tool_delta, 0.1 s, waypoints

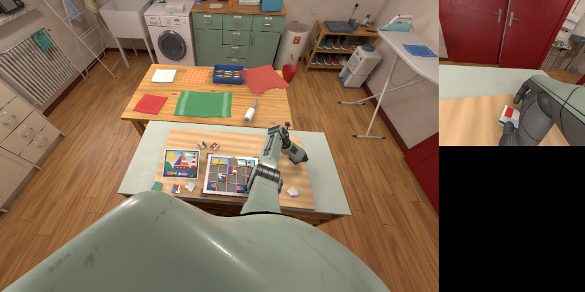R 439 861 519, 22 94 26, 77 -1 -64, 28, tips 22 24 129, 22 89 131, 8 52 90, -13 48 79. Base. Head 46 55. Camera 892, 0 82 57, 100 0 0

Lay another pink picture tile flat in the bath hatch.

R497500509501500499499t500500500i500500500m500500499r500500499 B500500500 E495499
